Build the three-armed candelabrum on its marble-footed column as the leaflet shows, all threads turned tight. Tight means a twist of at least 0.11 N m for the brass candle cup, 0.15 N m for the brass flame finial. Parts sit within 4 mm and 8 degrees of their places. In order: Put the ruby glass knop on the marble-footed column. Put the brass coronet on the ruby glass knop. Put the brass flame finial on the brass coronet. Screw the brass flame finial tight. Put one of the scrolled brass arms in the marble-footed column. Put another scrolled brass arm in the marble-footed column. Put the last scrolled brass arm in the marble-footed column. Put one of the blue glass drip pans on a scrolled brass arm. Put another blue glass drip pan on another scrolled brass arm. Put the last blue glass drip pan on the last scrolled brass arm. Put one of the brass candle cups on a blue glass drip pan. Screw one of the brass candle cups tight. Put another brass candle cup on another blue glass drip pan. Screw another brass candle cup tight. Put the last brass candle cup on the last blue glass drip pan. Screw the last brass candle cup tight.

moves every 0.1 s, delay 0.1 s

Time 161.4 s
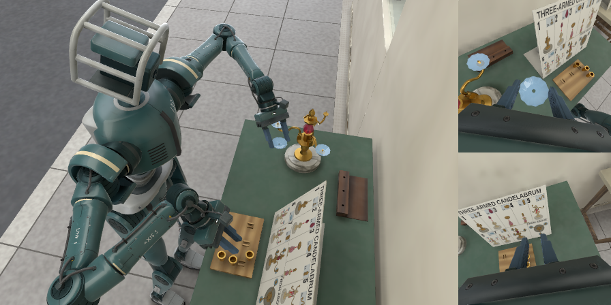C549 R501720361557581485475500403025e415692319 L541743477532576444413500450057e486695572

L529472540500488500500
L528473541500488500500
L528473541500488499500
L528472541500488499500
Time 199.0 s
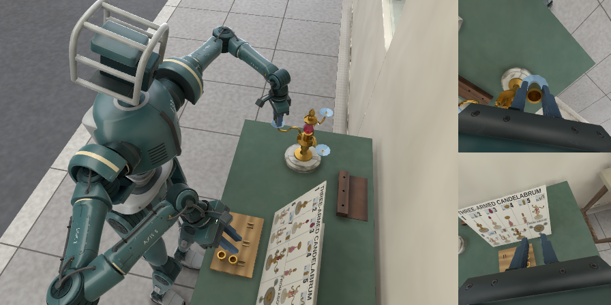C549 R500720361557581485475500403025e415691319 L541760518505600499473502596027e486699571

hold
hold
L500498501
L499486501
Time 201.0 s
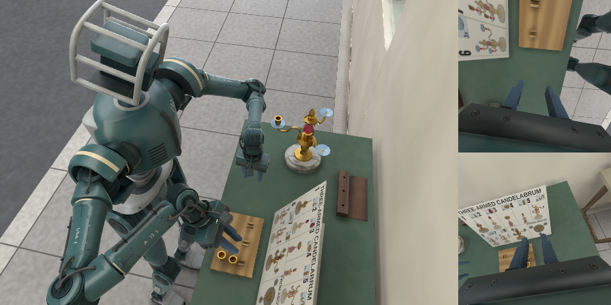C549 R501720361557581485475500403025e415691319 L514771453502600501405502532044e515729529

L480515455499480501500e503513454
L480515454499481501500e496517453
L479515454499481500500e495512454
L479515455499480500500e495506455
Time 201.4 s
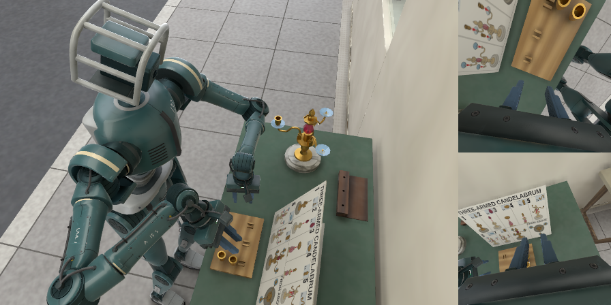C549 R501720361557581485475500403025e415691319 L504779430502600501400502499044e517736502

L480514455499480501500e491507456
L480514455499481501500
L479515455499481501500
L480515456499480501500
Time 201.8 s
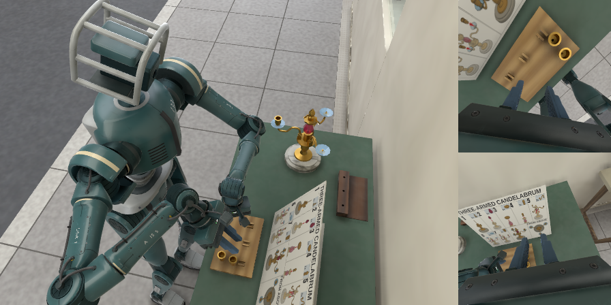C549 R501720361557581485475500403025e415691319 L496785410500600500405501469044e511740482

L481514457499481500500
L484512464499485500500
L488509474499489501500
L494505487500494500500
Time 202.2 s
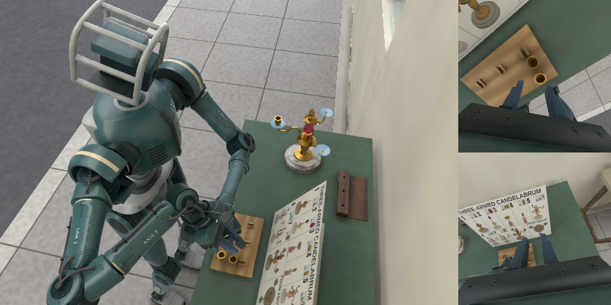C549 R501720361557581485475500403025e415691319 L489791394500600500415500448044e503741468

L498501496500498500500
hold
hold
hold
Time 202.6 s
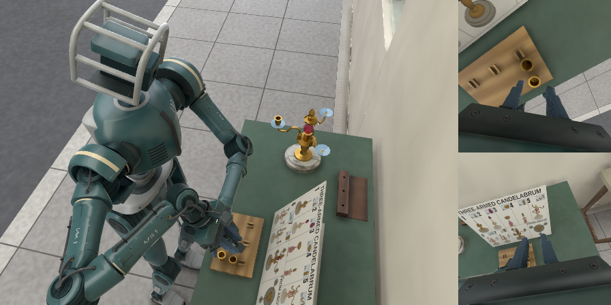C549 R501720361557581485475500403025e415691319 L489791393500600500416500446044e502741467

hold
hold
L501500500
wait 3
L499511501
L498521502
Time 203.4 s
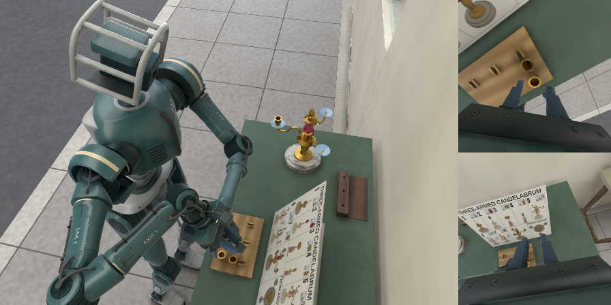C549 R501720361557581485475500403025e415691319 L489791393500600500416500446044e502741467

L498523502
L499520501
L499518501
L499516500
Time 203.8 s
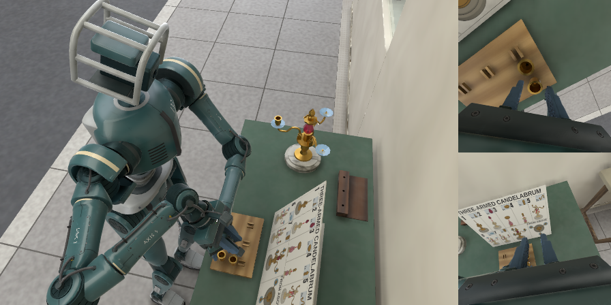C549 R501720361557581485475500403025e415691319 L489800394500600500416500446044e500744468

L500509500
hold
L500500500
L500500500500500500474
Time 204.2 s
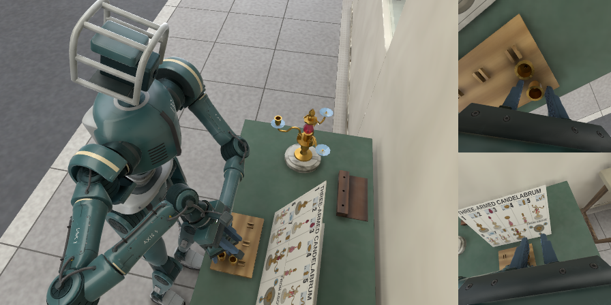C549 R501720361557581485475500403025e415691319 L488804394500600500416500446044e499745468

hold
hold
hold
hold
